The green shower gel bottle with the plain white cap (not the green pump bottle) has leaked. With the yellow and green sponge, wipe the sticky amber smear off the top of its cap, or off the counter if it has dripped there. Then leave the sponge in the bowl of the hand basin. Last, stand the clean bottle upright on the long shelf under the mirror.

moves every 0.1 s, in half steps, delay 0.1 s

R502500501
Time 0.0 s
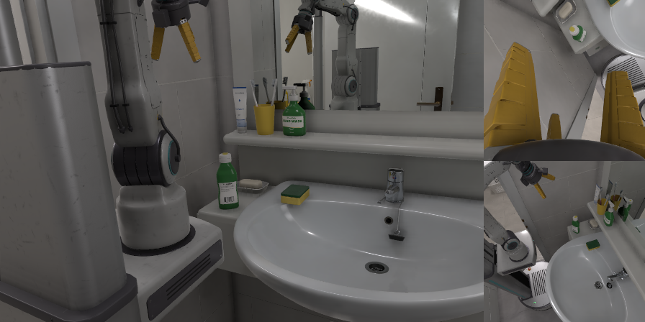C515 R461496506505590544565531430101e452458416

R508506503501508504500
R516518503501522509500
R530536506502544518500
R541552510505568527500
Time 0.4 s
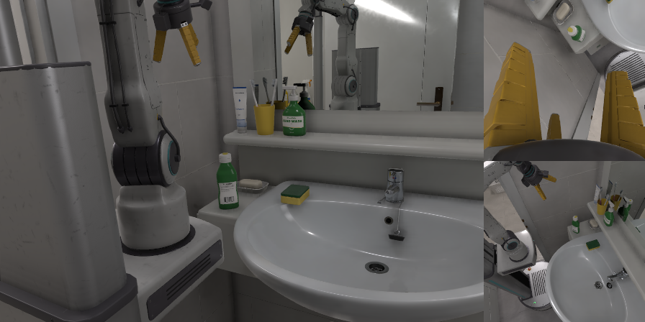C515 R463499507506590544555534424101e452458416

R551564511505584534500
R555570513507590536500
R559572512508592537500
R559572512510594537500
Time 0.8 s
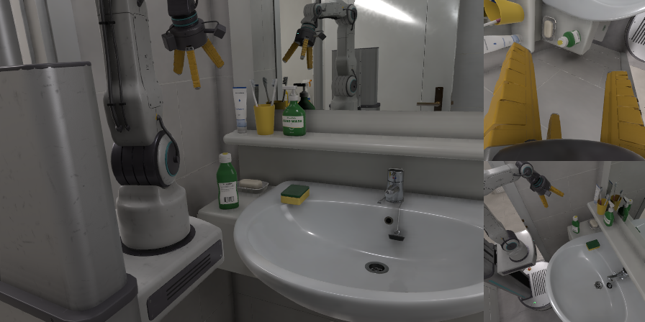C515 R472513509510590543492544411101e452458418

R559572512510594537500
R559574512512594538500
R560574510513592536500
R560572510515592537500
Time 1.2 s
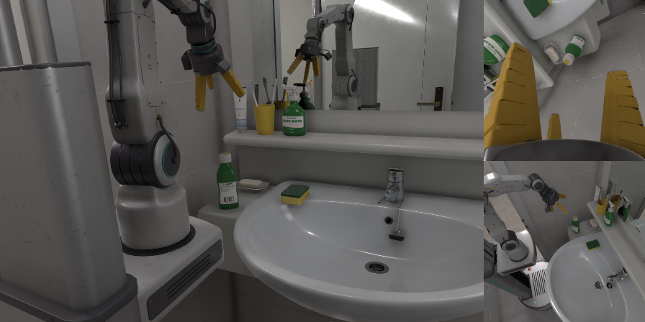C515 R484529512515590542427538444101e454458425

R559572512515592537500
R559574512517592536500
R560576510517592536500
R560574510517594536500
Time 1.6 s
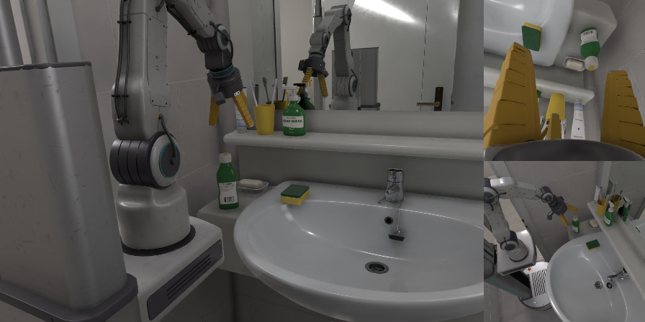C515 R495544515519589541402517508101e459460435

R559574512519592536500
R559574512520592534500
R560576510522592535500
R559576512522592535500
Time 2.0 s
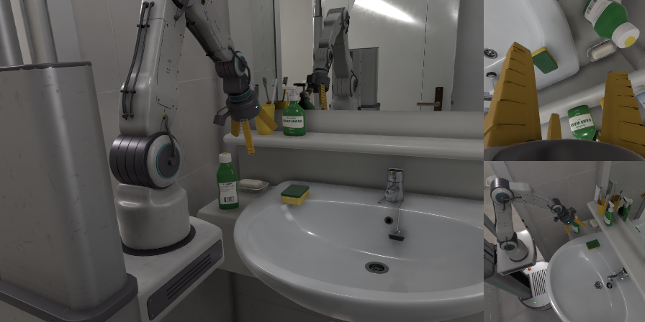C515 R507561518522589539429488569101e467464447

R557576511522592535500
R559574512524592534500
R557572511524590534500
R554570510523586531500
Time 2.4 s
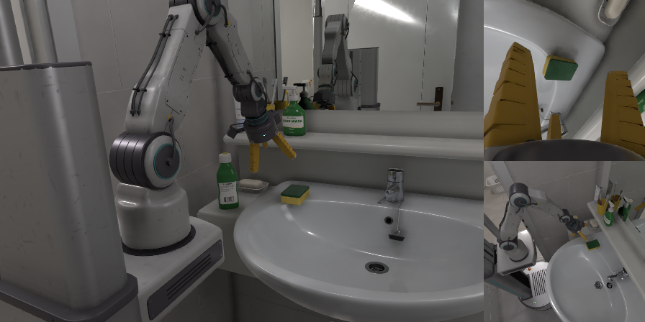C515 R520577521525589537493463593101e478472459

R544558507519570526500
R532540505513548517500
R518520502507526509500
hold
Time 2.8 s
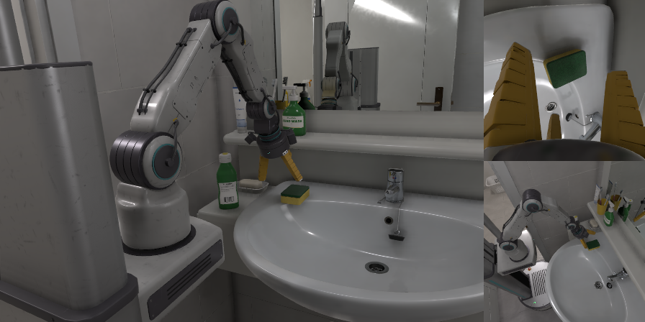C515 R528588522527589536540456580101e486481467

hold
hold
R501500498500500500500
R502502501
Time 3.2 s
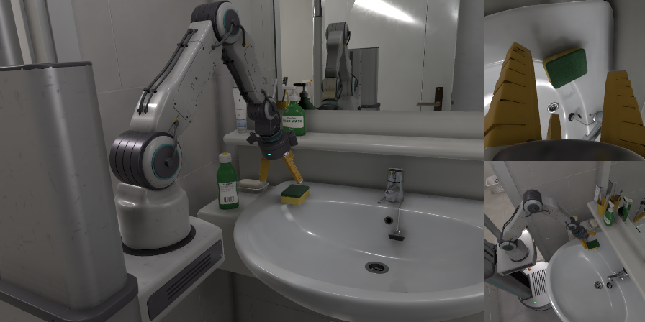C515 R528588522527589536542455579101e487482467

R507506505
R513514511
R524526521
R533536528500500500495
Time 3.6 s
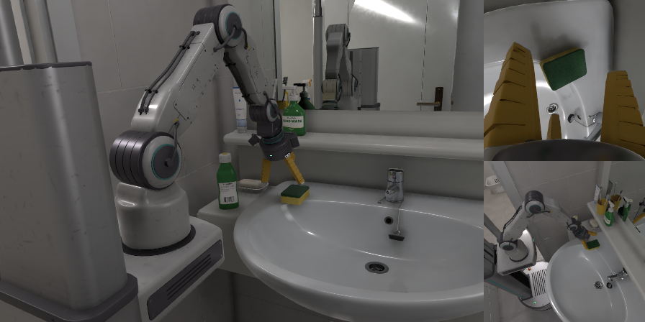C515 R530590524527589536542455579101e488483468

R536542531
R534544529501500498490
R524542523
R516536516500500500491
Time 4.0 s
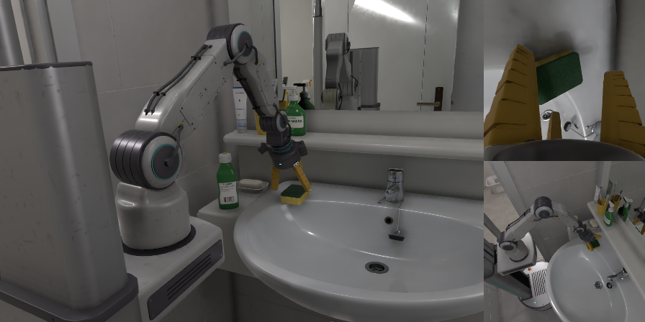C515 R537600531528589536542455579093e494493474

R507528509
R505522504
hold
hold
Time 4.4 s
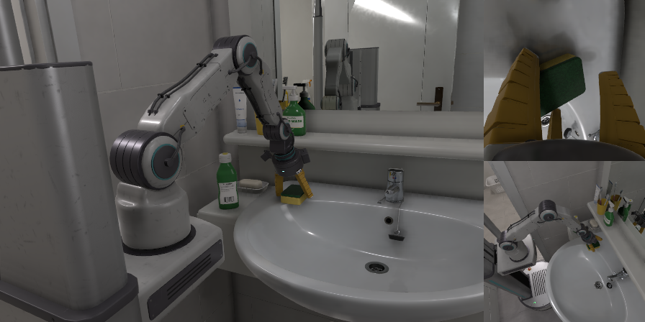C515 R539605533527589536542456579088e496499477

R501500498
R500500500500500500460
R500500500500500500460
R500500500500500500460
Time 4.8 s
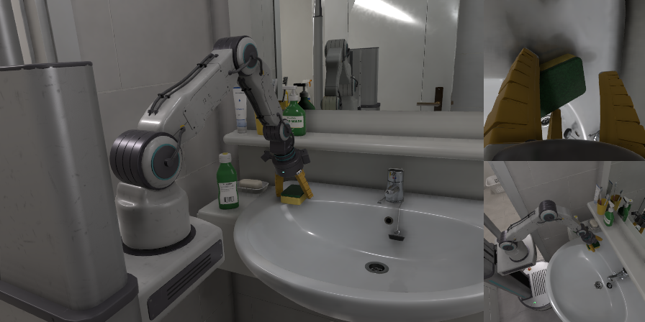C515 R539605533527589536542456579088e497499478

R501500498500500500460
R501500498500500500463
hold
hold
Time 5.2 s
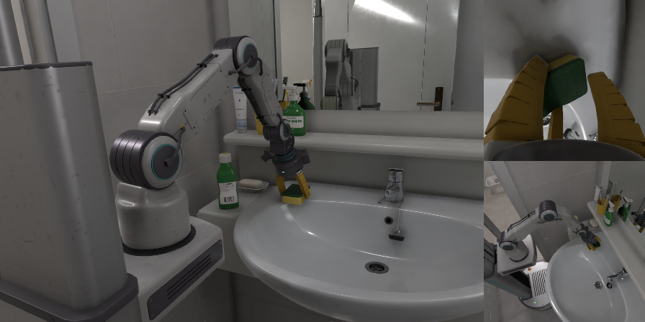C515 R539606533527589536542456579063e497499478

hold
hold
hold
hold
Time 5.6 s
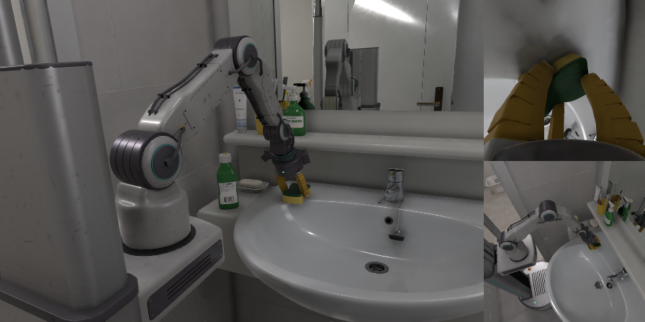C515 R539605533527589536542456579047e497499478

hold
R501486498
R498472495
R494450494
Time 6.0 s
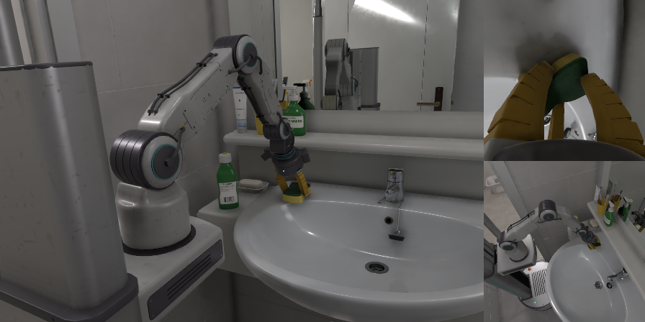C515 R539604532527589536542456579047e496499477

R486432493500498500500
R468422495500494500500
R446422498500492500500
R432424502500488500500
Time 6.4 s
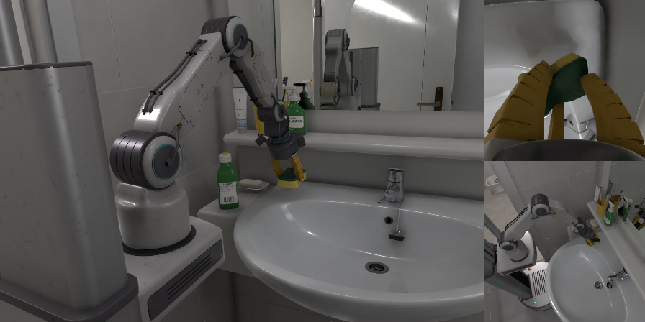C515 R533589531527589536540455580047e491489472

R427426504500486500500
R425426504500486500500
R423428507500486500500
R418434512500482500500
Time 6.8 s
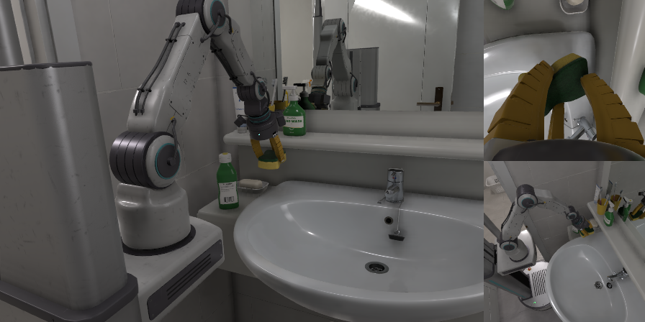C515 R518573532523589540531455583047e480477465

R413442519499480502500
R415456526499482502500
R423468528499482502500
R442480522500486500500
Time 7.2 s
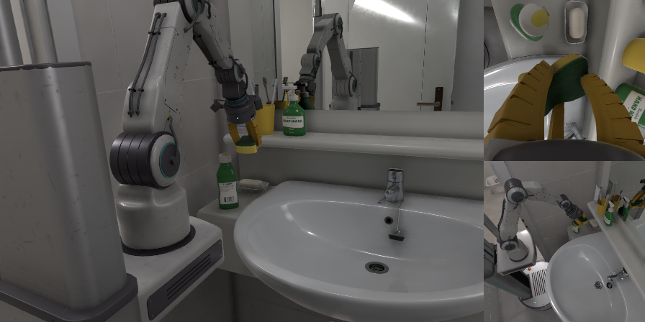C515 R500562536518589542520455587047e470470460

R463488515500490500500
R480496508
hold
hold
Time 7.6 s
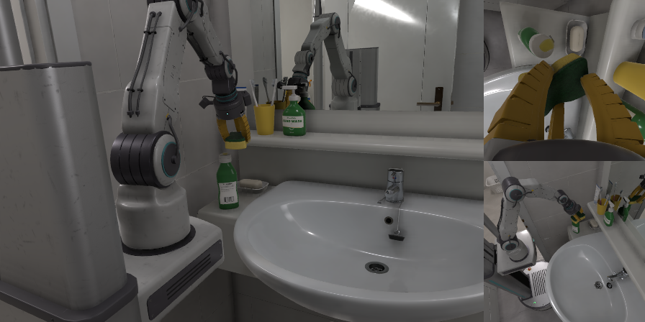C515 R494560539515589543514455588047e466470460

hold
R492502510500498500500
R482506521500494500500
R468508538500490500500
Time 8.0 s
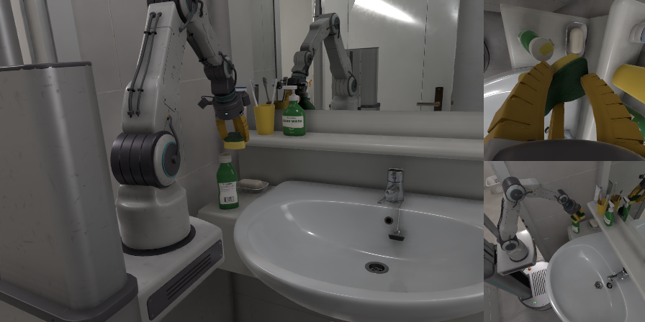C515 R492560540514589543514455588047e466470460

R461510546500488500500
R464516543500490500500
R474520531502494501500
R486520516502496501500
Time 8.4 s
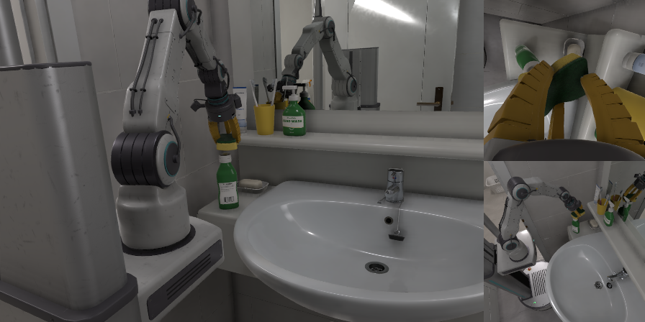C515 R485563549511589543507456589047e464473467

R494518504
R499510497
R499504496
R501500496
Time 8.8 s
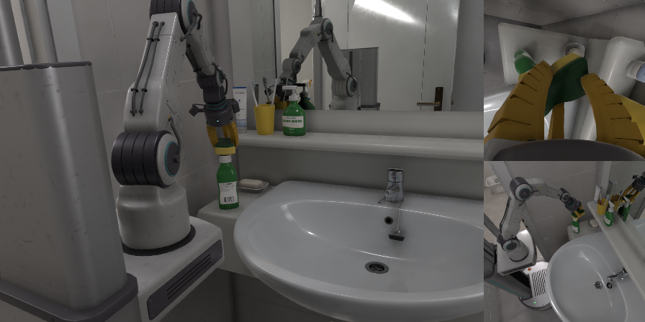C515 R484566550511589544506455589047e464475469

R501500496
R501500496
R502500494
hold
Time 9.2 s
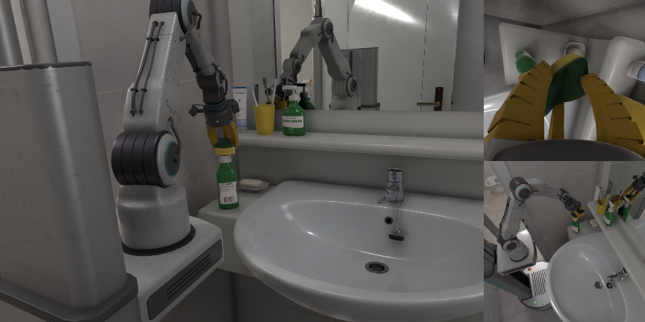C515 R483567550511589544506455589047e464475469

R501500496
R501500496
R501500496
R501500496
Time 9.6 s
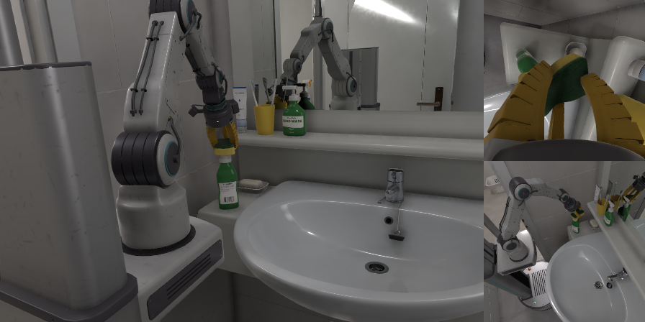C515 R483567549511589544506455589047e464475469

R501500496
R501500496
R503500497
R504500495
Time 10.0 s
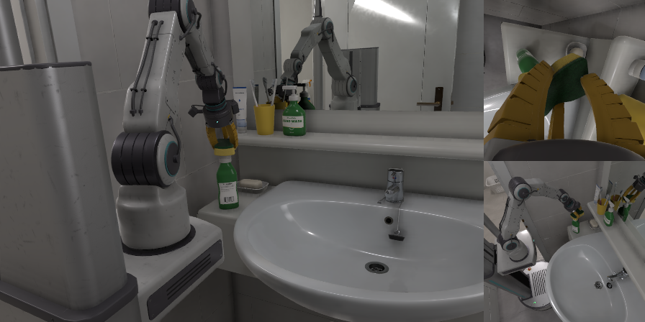C515 R483567548511589544506455589047e464474468

R502500494
hold
R501500496
R501500496
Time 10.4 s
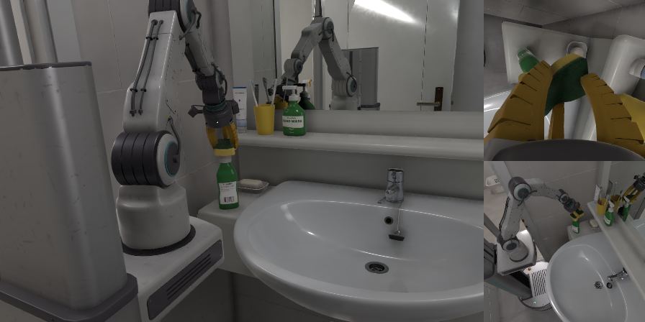C515 R483567548511589544506455589047e464474468

R501502496
R501502496
R501500496
R501500496
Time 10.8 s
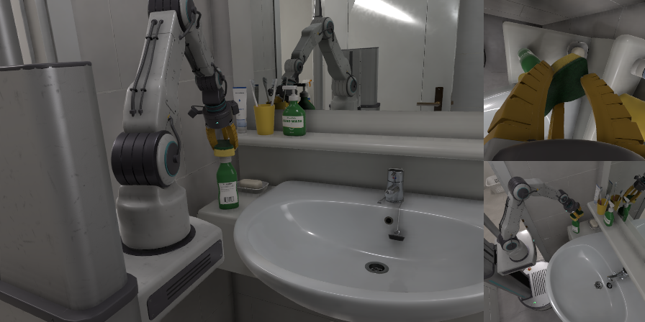C515 R483567547511589544506455589047e464474468

R502500494
hold
R501500496
R501500496
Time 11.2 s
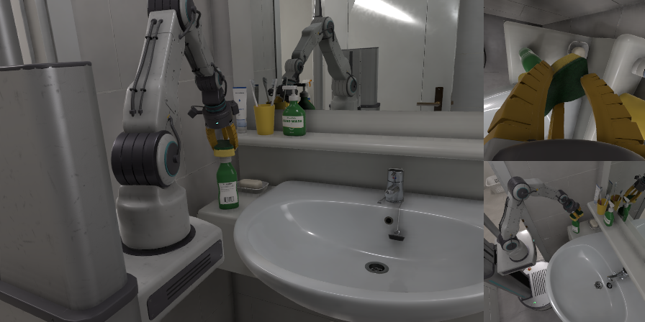C515 R483567546511589544506455589047e464474467

R501500496
R499500496
R495500496
R496502494
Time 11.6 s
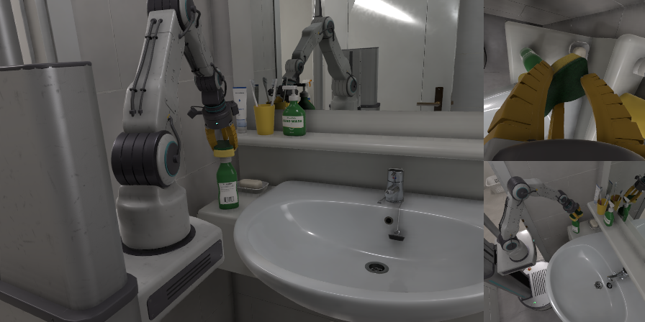C515 R483568546511589544506455589047e464473467

R499502491
R501502490
R505502491
R508502494500502500500
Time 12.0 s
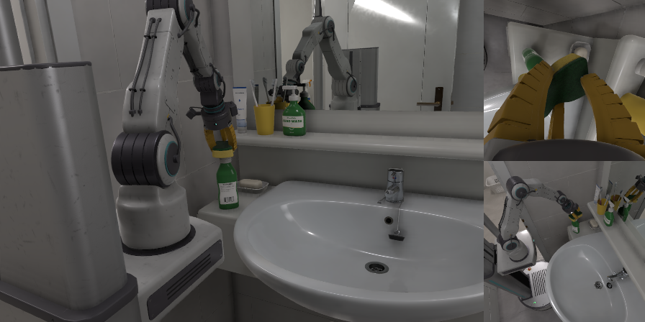C515 R482568544511589544506455589047e463473466

R510502497
R510502501
R509502505
R504500506
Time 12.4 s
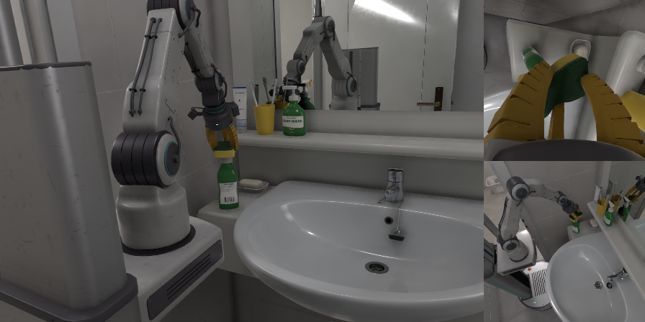C515 R484568544511589544507455589047e464473466

R499500504
hold
R498500499
R499492497
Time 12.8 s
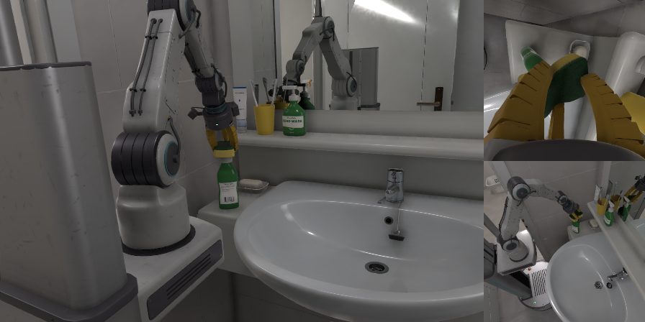C515 R483568545511589544507455589047e464473467

R501484498
R504474499
R509470503
R525472513500504500500
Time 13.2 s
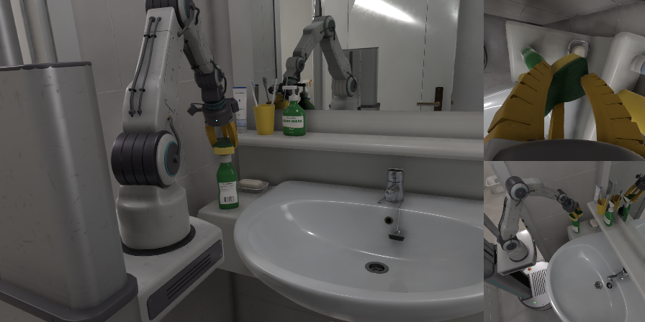C515 R483564545511589544507455589047e464472465

R543476523500508500500
R553478529500510500500
R555480530500508500500
R555480530500508500500
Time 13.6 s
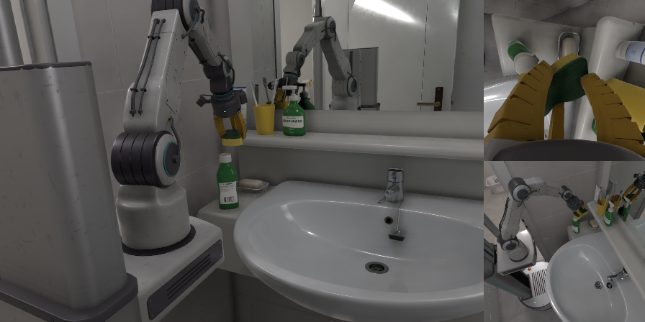C515 R492559550513589543511455589047e466474467

R552482527500508500500
R542486521500506500500
R528490512500504500500
R515496505
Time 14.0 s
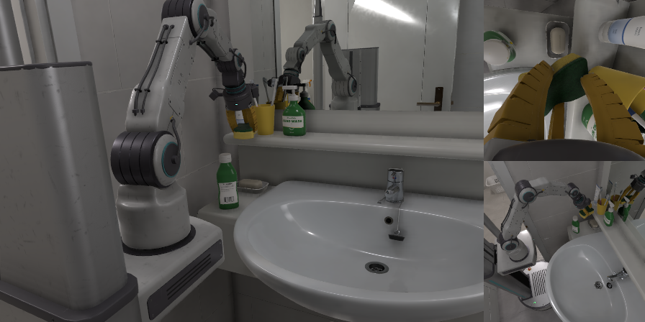C515 R501556555515589542516456588047e470478471

hold
hold
hold
hold
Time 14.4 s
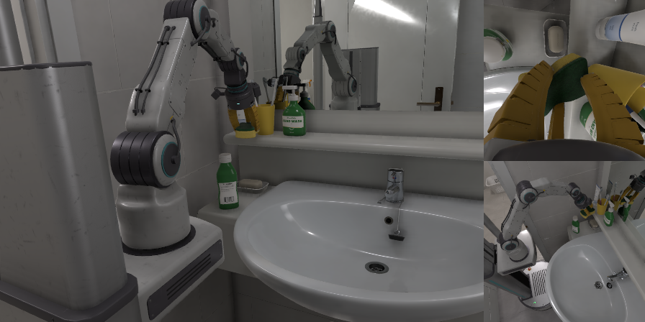C515 R502556556516589542516456588047e471478472

hold
R503498497
hold
hold
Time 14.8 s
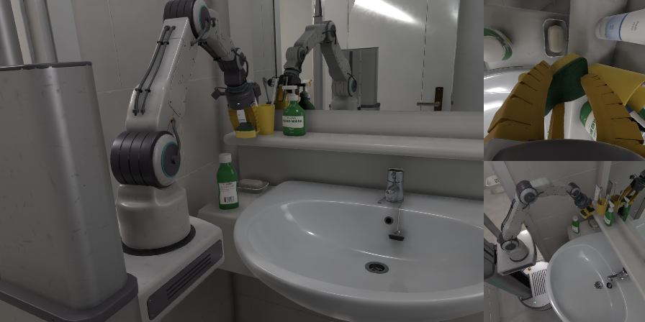C515 R502555556516589542516455588047e471478471

hold
hold
hold
hold
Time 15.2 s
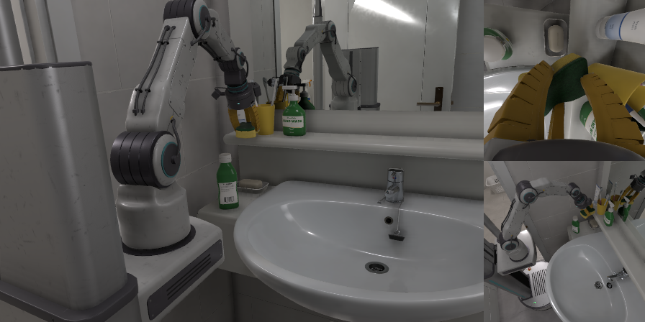C515 R502555556516589542516456588047e471478471

hold
hold
hold
hold
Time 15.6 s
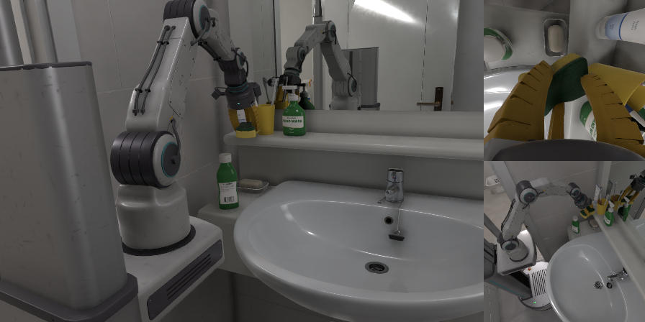C515 R502555556516589542516456588047e471478471

hold
hold
hold
hold
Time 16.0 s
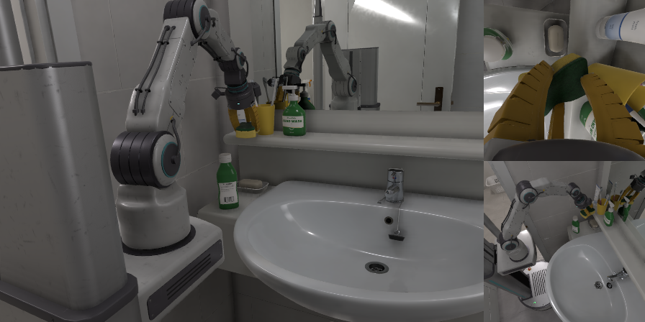C515 R502555556516589542516456588047e471478471

hold
hold
hold
hold
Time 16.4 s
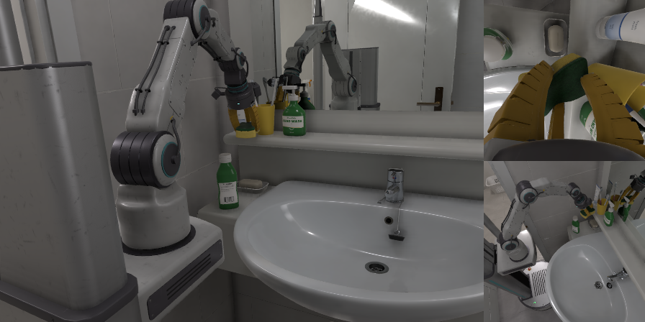C515 R502555556516589542516456588047e471478471

hold
hold
hold
hold
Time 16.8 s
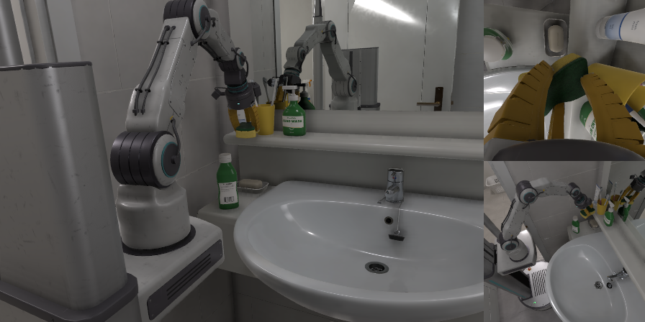C515 R502555556516589542516456588047e471478471

hold
hold
hold
hold
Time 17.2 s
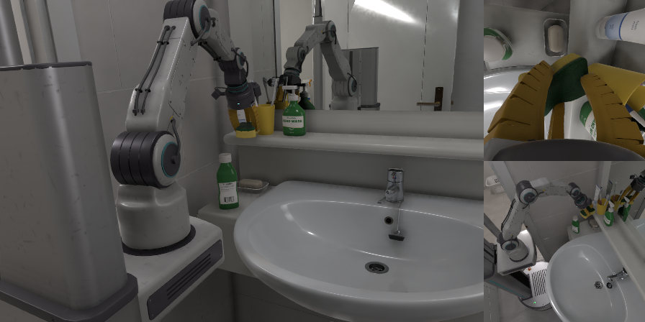C515 R502555556516589542516456588047e471478471

hold
hold
hold
hold
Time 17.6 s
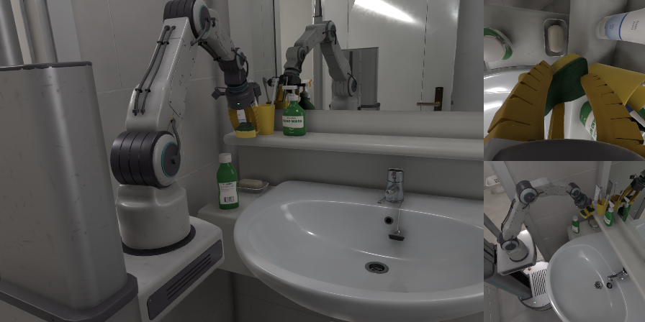C515 R502555556516589542516456588047e471478471

hold
hold
hold
hold
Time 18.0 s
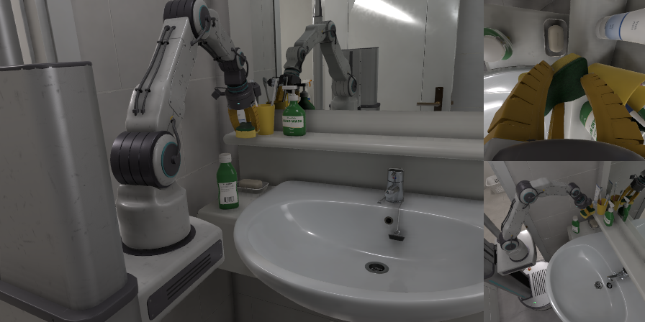C515 R502555556516589542516456588047e471478471

R508502490500502500500
R516506478500504500500
R529514459502508501500
R540520444500512500500
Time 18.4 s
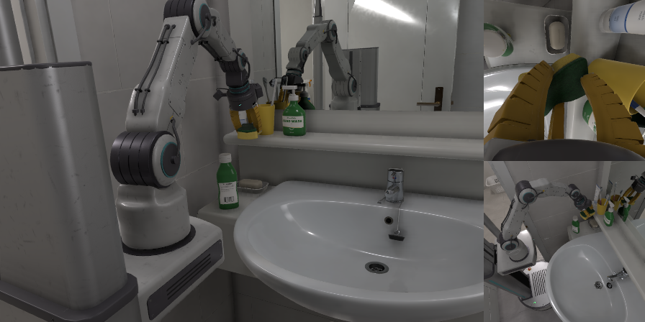C515 R504556553517589542518455588047e472478470

R553528434500516500500
R560536432500516500500
R562550437500516500500
R563562448500516500500
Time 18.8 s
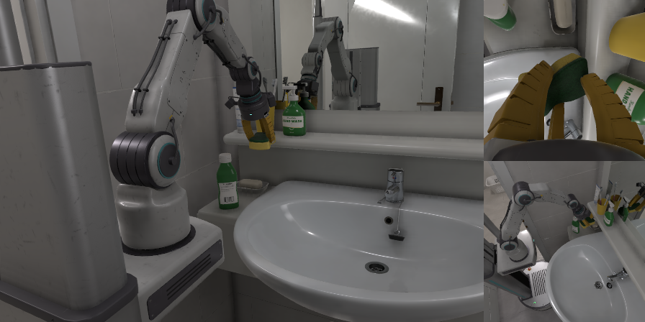C515 R515563539521589540528455585047e475475465

R562574462500514500500
R560582474500512500500
R558584480500512500500
R555584483500512500500
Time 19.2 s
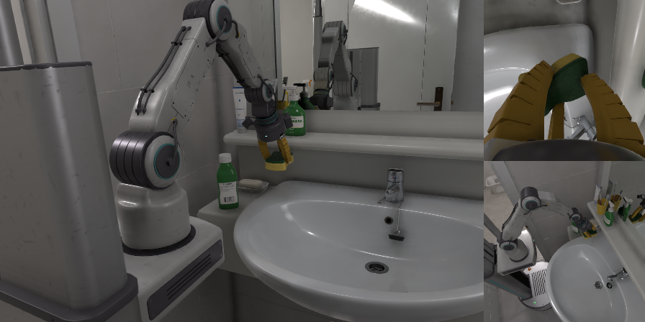C515 R527580532525589538536455582047e483480467

R551580488500510500500
R544576494500508500500
R533568503
R522558510
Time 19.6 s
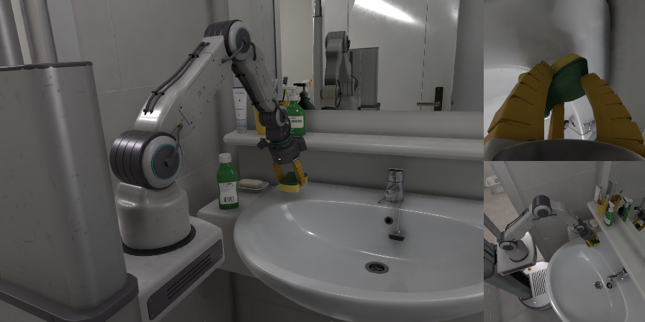C515 R537597531527589536542456579047e493491473

R512542508
R505528504
R501514498
hold
